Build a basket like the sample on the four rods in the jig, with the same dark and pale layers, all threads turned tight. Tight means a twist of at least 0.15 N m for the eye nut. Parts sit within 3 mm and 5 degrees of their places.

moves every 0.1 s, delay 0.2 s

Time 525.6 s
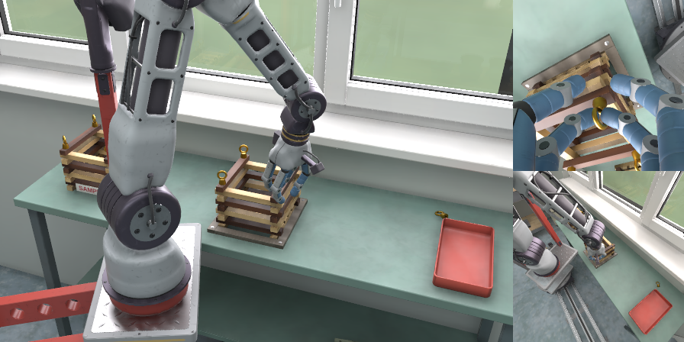C531 R514676525487598517421500439023t519481646i518519647m482509645r482493645e466545483

Rm500485494r500514494
R499500501m500485493r500515493
Rm500492497r500509497
Rm500501500r500501500
Rt500499500i500501500r500500499
Rm500501500r500500499
Rt500498500i500502500r500500499
Rt500498500i500502500m500501500r500499500
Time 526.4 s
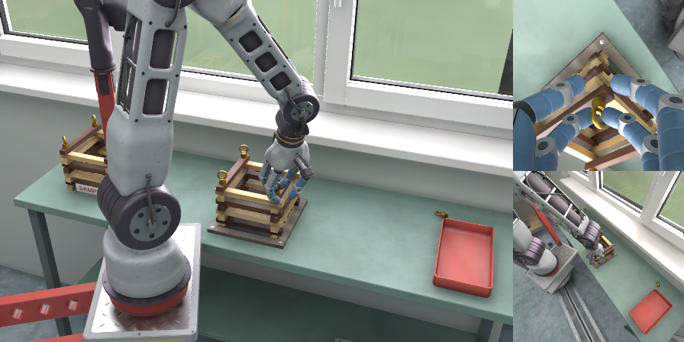C531 R513676525490598518413500451024t519480647i518520647m482510646r482490646e465545482

Rt500495500i500505500m500505500r500495500
Rt500492500i500508500m500515500r500485500
Rt500490500i500511500m500522500r500477500
Rt500489500i500512500m500521500r500480501
Rt500489500i500512500m500515501r500485501
Rt500489500i500512500m500511501r500489501
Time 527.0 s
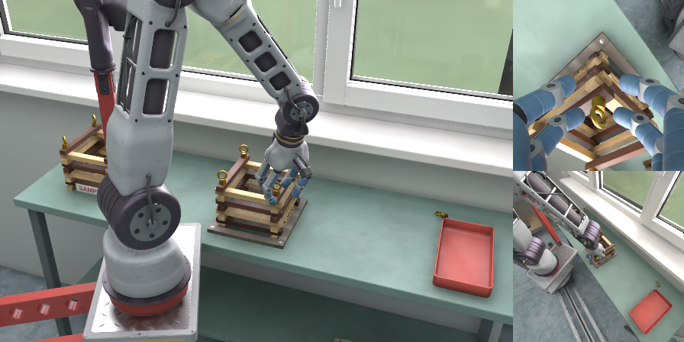C531 R513676525490598518413500451044t519470647i518529647m482527646r482474646e465545482

Rt500493500i500508500
Rt500497500i500503500
Rt500501500
Rt500501500i500499500
R500495500
R500487500
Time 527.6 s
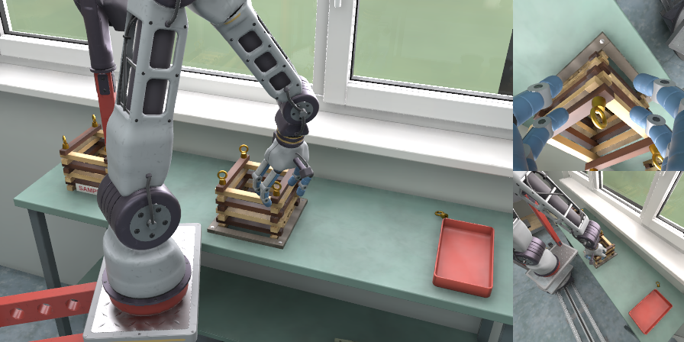C531 R513676525490598518413500451067t519459647i518542647m482541647r482460647e465545482

R511484502498488499500
R530489506496467497500
R547501509495451495500
R555512510496445494500
R558519510497445493500
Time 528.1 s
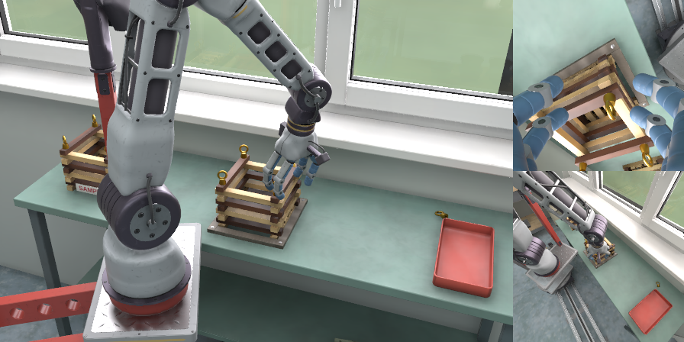C531 R521671526488599512430500429066t519459647i518541647m482541647r482460647e466545483

R559520510499445492500
R559520510501444491500
R559520510502444491500
R559520509503444492500
R559520509504445492500
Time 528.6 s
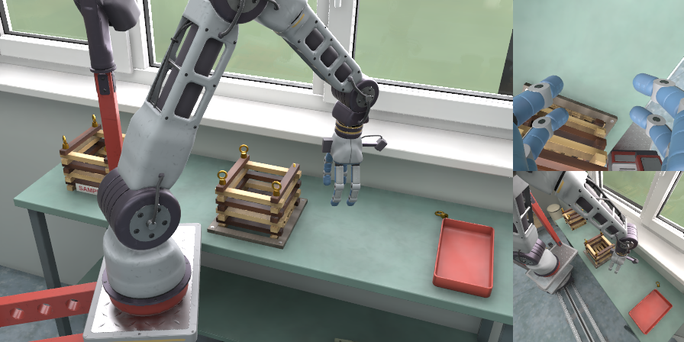C531 R550680531495600500520501402066t519459647i518541647m482541647r482460647e489555495

R558520509506446493500
R557519508507448495500
R556519507507449496500
R555519507507449497500
R554518509508448498500
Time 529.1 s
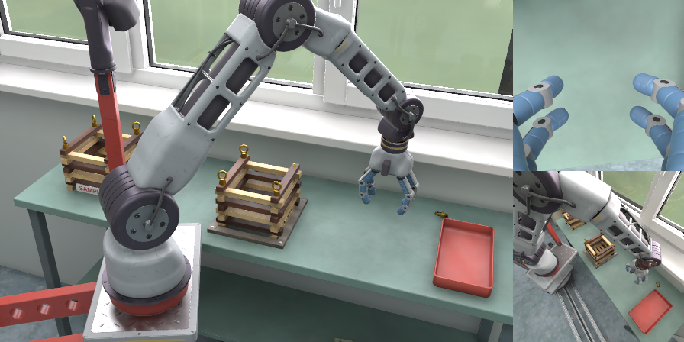C531 R580690535501600508591502459066t519459647i518541647m482541647r482460647e508569500

R552519514508447500500
R547518519508445501500
R532514522507444502500
R518508519506449503500
R507503512504468502500
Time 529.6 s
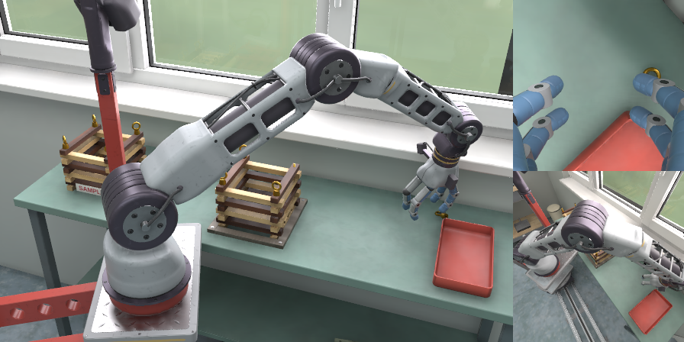C531 R605699542487598517587503549066t519459647i518541647m482541647r482460647e531594502

hold
hold
hold
R500506501
R500512502
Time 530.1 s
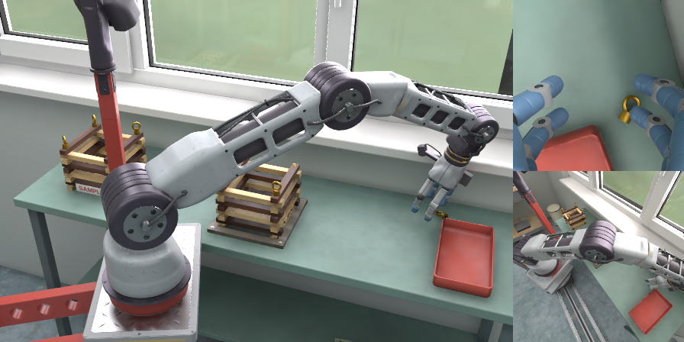C531 R607701546478596515562502578066t519459647i518541647m482541647r482460647e537609505

R500516502
R501514501
R501512500
R500508500
R499504500
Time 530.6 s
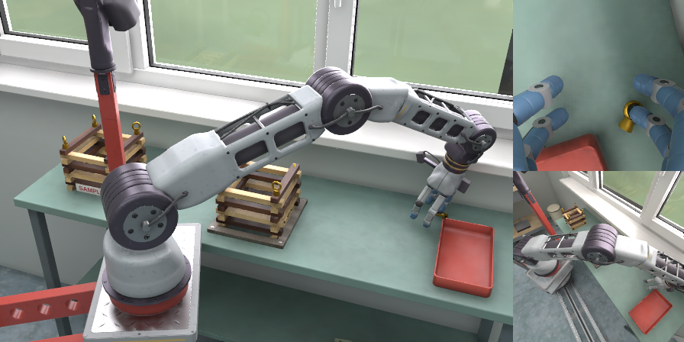C531 R608707547479596515562502578066t519459647i518541647m482541647r482460647e538612506

hold
R499503500
hold
hold
R494503499t500504500i500497500m500496500r500503500
R489503497t500507500i500493500m500493500r500507500
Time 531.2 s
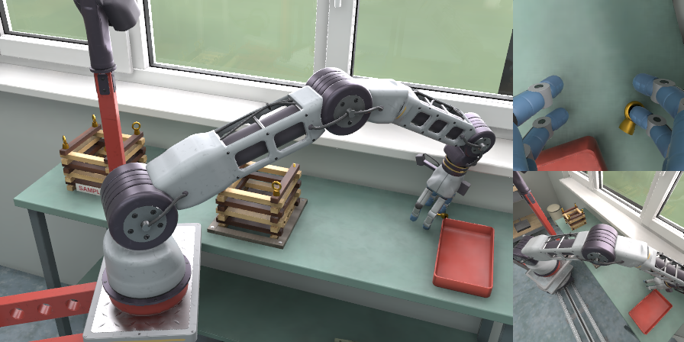C531 R608708547479597516563501578066t519459647i518541647m482541646r482460647e538612506

R486502496t500510500i500490500m500489500r500510500
R486502496t500511500i500488500m500500501r500512500
R486502496t500511500i500488500r500512500
R486502495t500505500i500495500m500499500r500504500
R486502495t500506498i500490497m500484498r500509497
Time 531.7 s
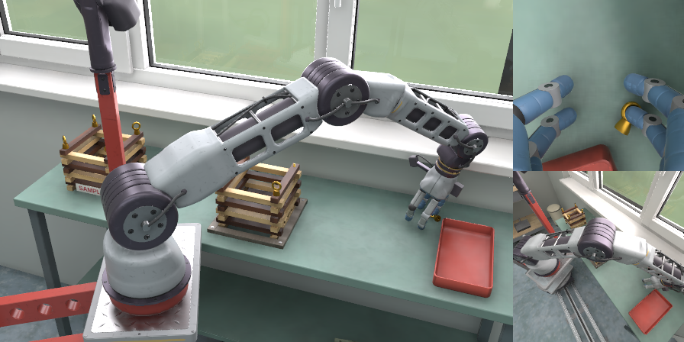C531 R603708545479597516562501578044t519471647i518530647m482537646r482470647e536607506

R486502496t500515493i500476490m500465491r500523490
R486501496t500526487i500462480m500452481r500538480
R487501496t500524488i500467481m500462481r500534481
R487499496t500520492i500477488m500475487r500524488
R487500496t500487508i500520511m500514509r500482510
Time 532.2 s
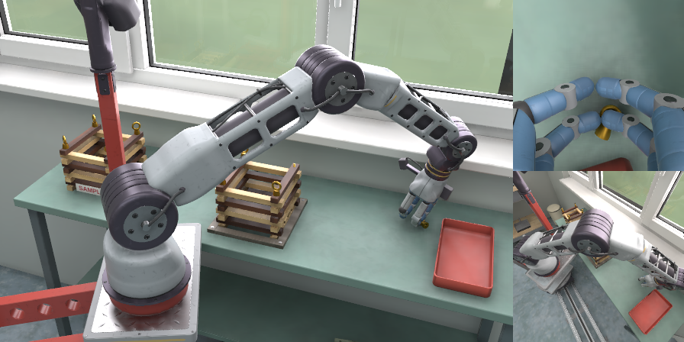C531 R596708543479597515562501578000t519491639i518502636m482507638r482497637e533601505

R487499496t500486507m500515508r500481509
R489498496i500519508
R493491497499501500500m500508502
R499484499498505499500m500503501r500496501
R508482503493520494500i500501500r500499501
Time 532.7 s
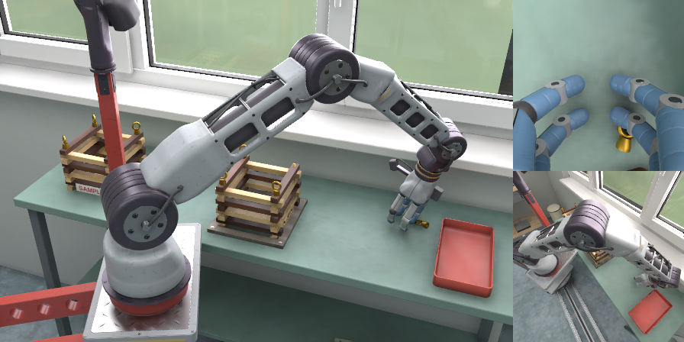C531 R590708541479597515563501578025t519479647i518520646m482520646r482480646e530595504

R515487506488533490500
R515491506488535490500t500501500i500499500m500499500
R512495505491528492500r500501500
R507497502495516495500
hold
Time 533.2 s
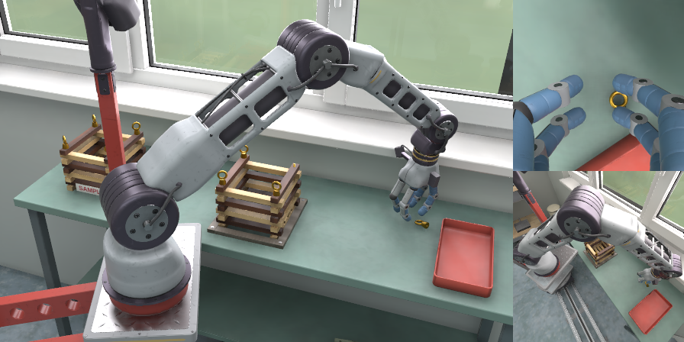C531 R595701542495600506589502546027t519478646i518521647m482522646r482478647e525589506

hold
hold
R505501500500494500500
R510501499500488500500
R513501499500485500500
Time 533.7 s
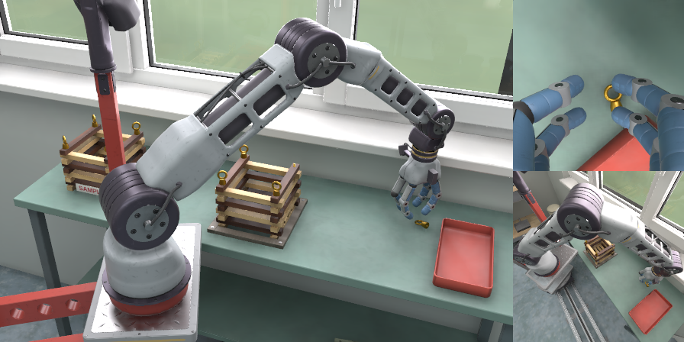C531 R597701543499600504592500538026t519479646i518521647m482521646r482479647e524588507

R512499499500485500500
R508501500500490500500
hold
R501500500
hold
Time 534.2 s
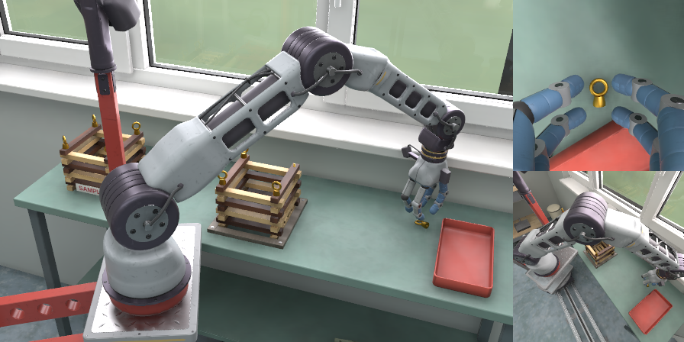C531 R602701542498600503582500557026t519479646i518521647m482521646r482479647e527592507

hold
R500509499
R500517499499499500500
R500520499
R500515500
R500511500
R500508500
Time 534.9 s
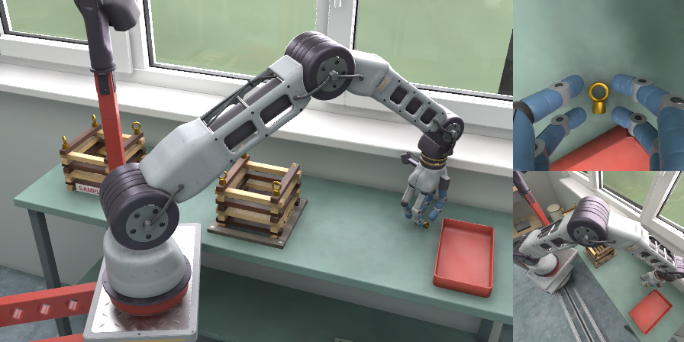C531 R602706542498600502582500557026t519479646i518521647m482521646r482479647e529595508

R500504500
hold
hold
Rt500503500i500496500m500497500r500503500
Rt500504500i500495500m500496500r500504500
Rt500504500i500495500
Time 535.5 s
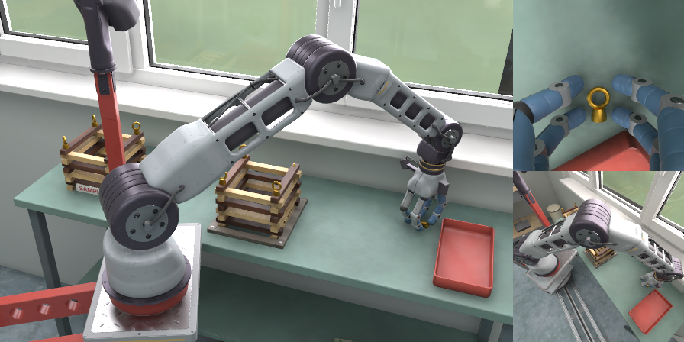C531 R602709542498600502582500557026t519479646i518521647m482521646r482479646e530597508

Rt500504500i500495500m500496500r500504500
Rt500504500i500495500m500496500r500504500
Rt500504500i500495500m500496500r500504500
Rt500504500i500495500m500496500r500504500
Rt500504500i500495500m500496500r500504500
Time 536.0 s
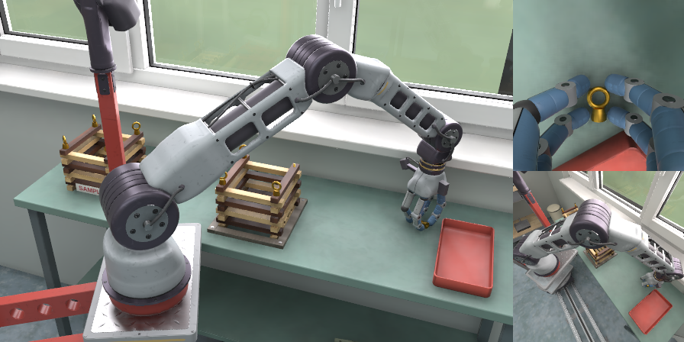C531 R602709542498600502582500557012t519486646i518513647m482516646r482483646e530597508

Rt500504500i500495500m500501500r500499500
Rt500504500i500494500m500501500r500499500
Rt500504500
Rt500504500
Rt500501499i500496498m500498499r500502499
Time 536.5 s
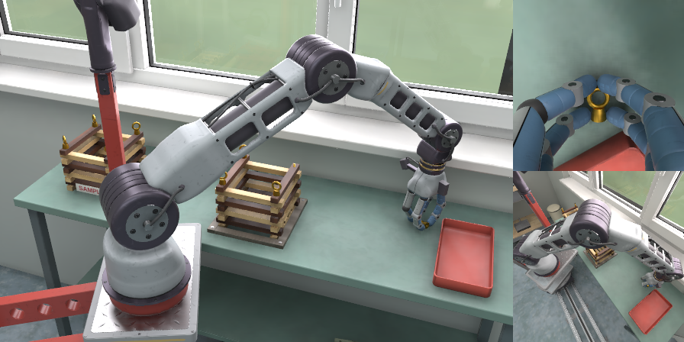C531 R602709542498600502582500558000t519492646i518506647m482515646r482484646e530597508

Rt500502498i500494497m500495499r500504499
R500500500
R500498500t500504499i500494498m500495499r500505499
R500495500
R500492500
R500487500502500501500
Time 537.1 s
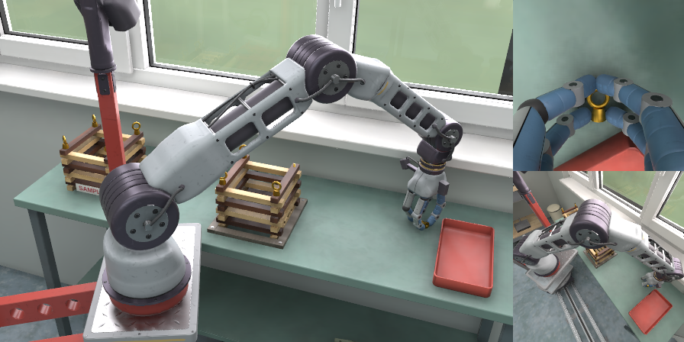C531 R602709542498600502582500558000t519492646i518505647m482514646r482485646e530597508

R500482500505500503500
R492480499511499508500
R478482499520498514500
R466488500526498519500
R460493501529498521500t500503498i500495497
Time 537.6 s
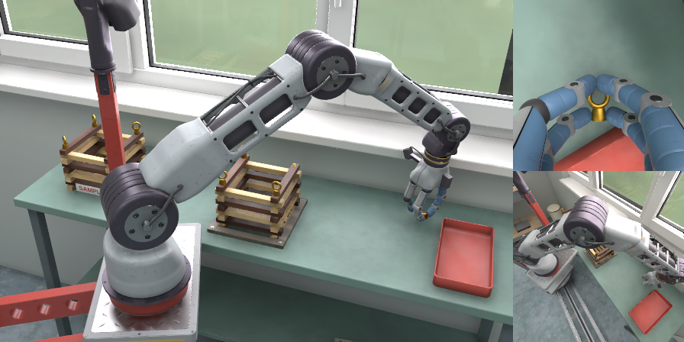C531 R600701542491599513581500558000t519492647i518505647m482514646r482485646e529593505

R457498501529498522500
R456499500529498522500
R463504500529498523500t500502499
R474511499529497523500
R486518497526498521500
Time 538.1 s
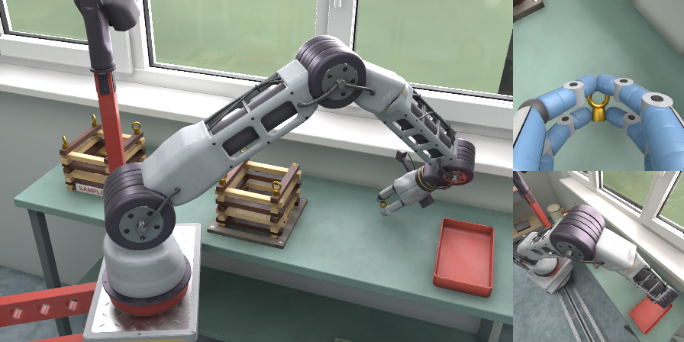C531 R578698544458572555579500561000t519492646i518505646m482514646r482485646e532592493

R495520496521498516500i500496498
R500517497514499511500
R501513499
R501507499
R502505498
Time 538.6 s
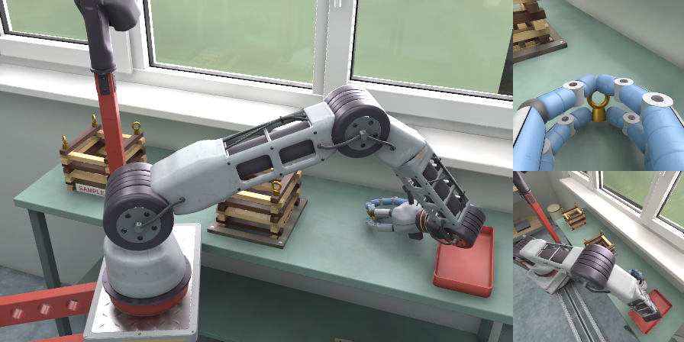C531 R573704543441535572577500563000t519492646i518505646m482514646r482485646e544614488

R503504497
R502503497
R501503498
hold
hold
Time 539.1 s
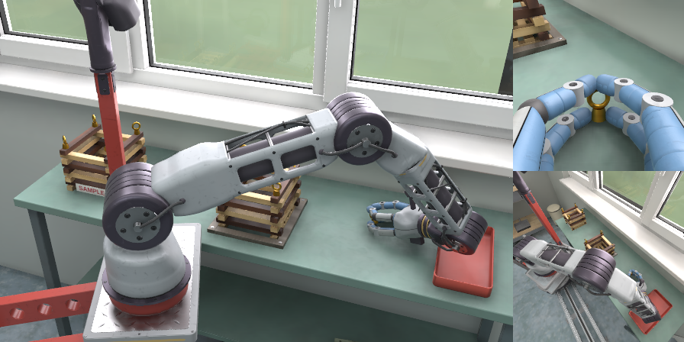C531 R573706543440535573577500564000t519492646i518505646m482514646r482485646e545617487

Rt500500499i500498499m500497499r500503499
R500502499t500494500i500507500m500501500r500499500
Rt500486500i500516500m500507500r500494500
Rt500485501i500519501m500508501r500492501
Rm500509501r500492501
Rt500496500m500509501r500492501
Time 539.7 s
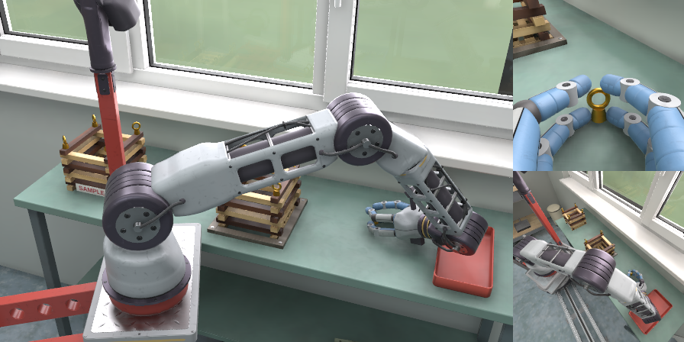C531 R574706542440534573577500563014t519483646i518513646m482516646r482483646e545618487

Ri500502500m500508501r500493501
Rm500507501r500493501
Rt500501500m500506501
R500501500
R502498498
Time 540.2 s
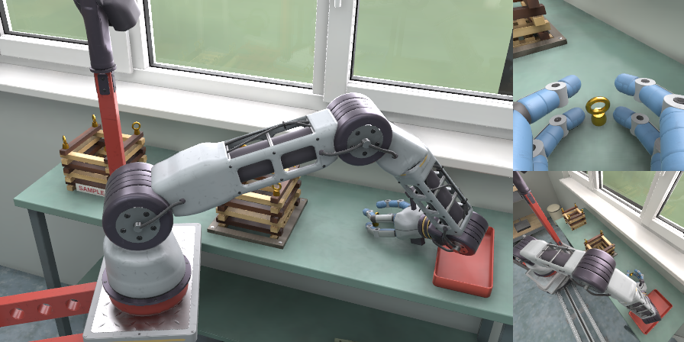C531 R574706542441535573577500563031t519476646i518524647m482523646r482477646e545618487

R505494493
R506486492494500495500m500499500r500501500
R503477497483500486500m500497500r500503500
R496474504477492476500m500496499
R491480507478477468500r500503500
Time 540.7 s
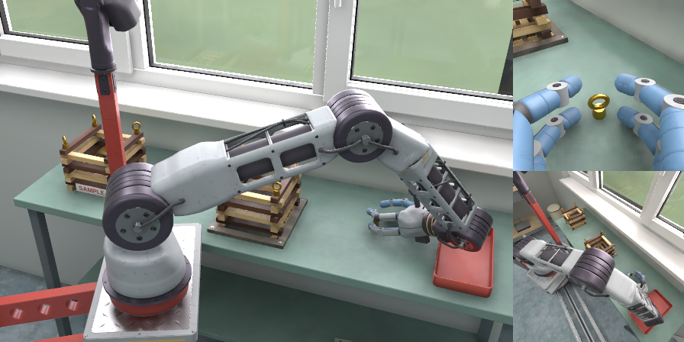C531 R576703540442541571577500563030t519477646i518524647m482527647r482474647e545615485

R490490507483463467500
R491495505489454469500m500499500
R492501503492450472500
R492502502494449474500
R493504501494449476500
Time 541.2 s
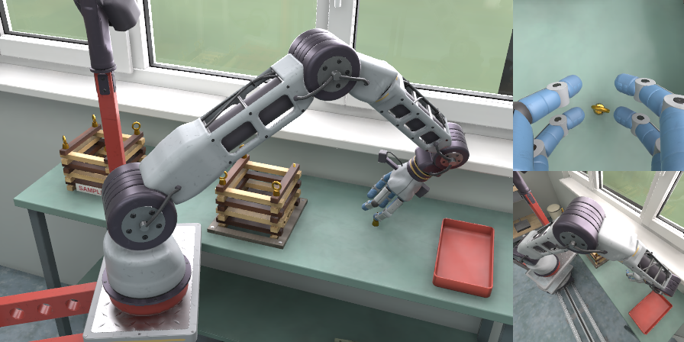C531 R572697541453585525532489594030t519477646i518524647m482523646r482477647e530591498

R494507499495449477500
R496510499498454480500
R498514498501464486500
R499513497502477493500
hold
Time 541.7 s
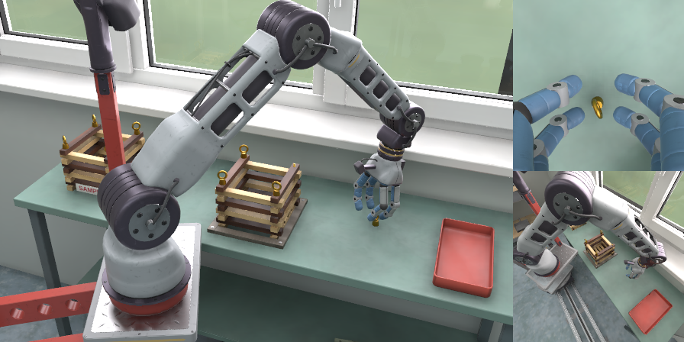C531 R570701540484598492448499585030t519477646i518524647m482523646r482477647e517581510

R500502500500497499500
hold
hold
R502503498500492500500t500501500i500498500m500499500r500503500
R503506498500484500500t500505500i500494500m500495500r500506500
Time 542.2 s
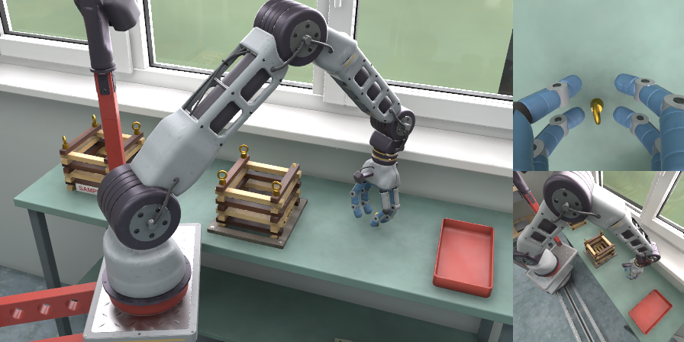C531 R570704539490599491436500577030t519477646i518524647m482523646r482477647e515579510

R503505498500487500500
R501502500t500505500i500494500m500495500r500505500
R500500500500499500500t500501500i500498499m500499500r500502499
Rt500507498i500489496m500490497r500511496
Rt500501500i500498500m500499500r500501500
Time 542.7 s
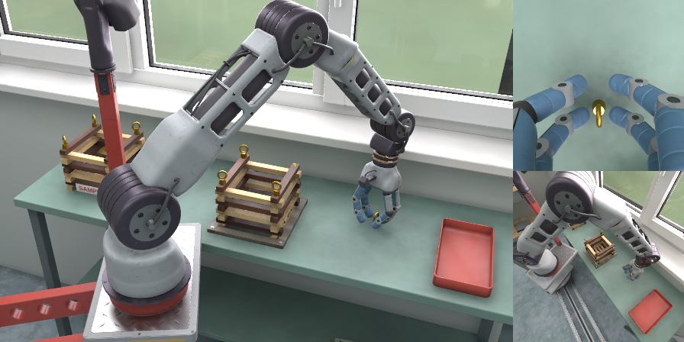C531 R571705539491599490425500566019t519483646i518517647m482518646r482483647e516580511

Rt500497500i500504501m500487497r500512497
Rm500489498r500509498
hold
hold
Rm500495499r500504499
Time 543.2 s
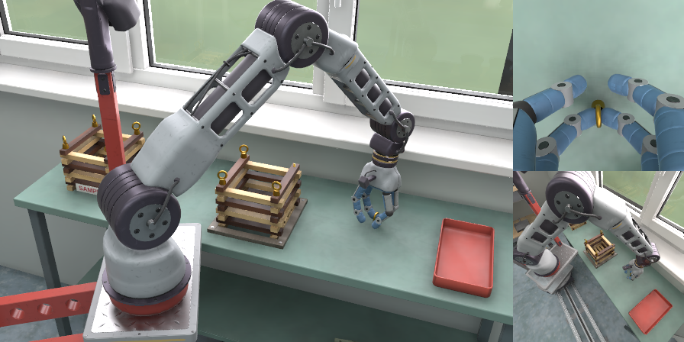C531 R571705539491599490425500566021t519481646i518518647m482506644r482494644e516580511

Rm500493497r500507497
Rm500491496r500509496
Rm500489494r500511495
Rm500488493r500514494
Rm500487492r500516492
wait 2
R500497500
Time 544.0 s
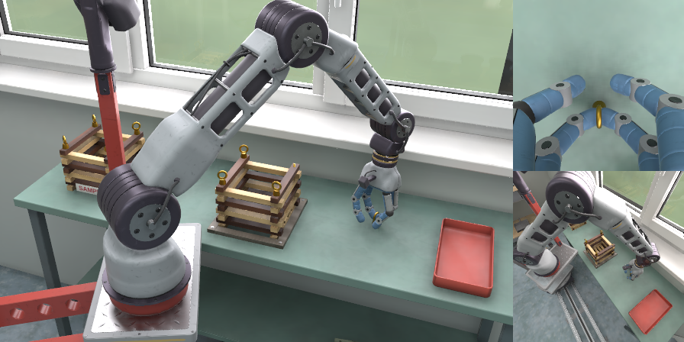C531 R571705539491599490425500566023t519480646i518519647m482506644r482496644e516580511

R500492500
R500484500
R498478501500497500500
R489468504500483500500
R478461507500468500500
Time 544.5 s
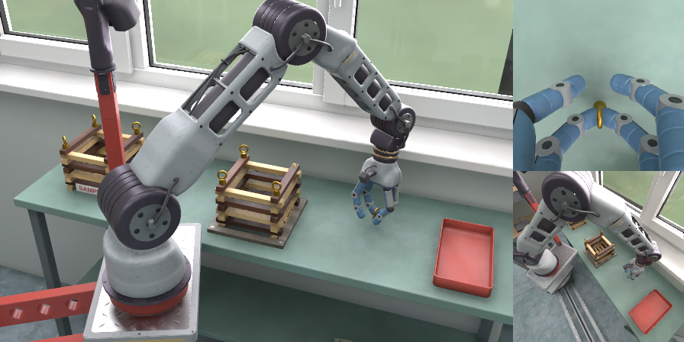C531 R571701539491599490425500566023t519480646i518519647m482506644r482496644e514579510

R467460512500459500500
R461465515500457500500
R457468518500456500500
R456468518500456500500
R456469519500457500500
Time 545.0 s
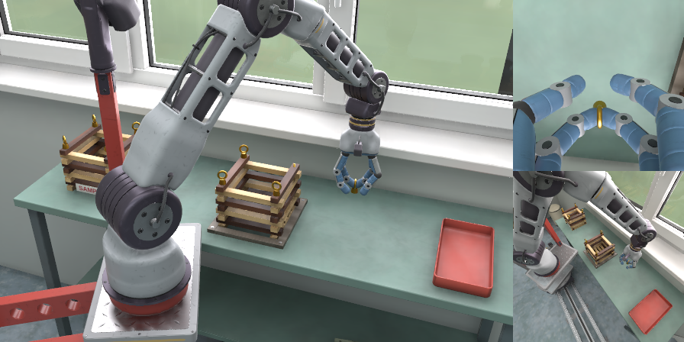C531 R557683544499599487401500512023t519480646i518519647m482506644r482496644e499566509

R456471520500458500500
R454479522500459500500
R453486522500462501500
R461494517500474501500
R473498511500488501500
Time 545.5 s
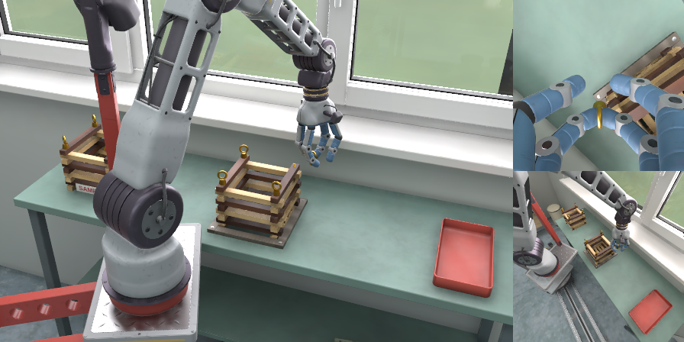C531 R535670554509599489419501441023t519480646i518519647m482506644r482496644e478554505

R486500505500497500500
R495500502
hold
R500500500500500501500
hold
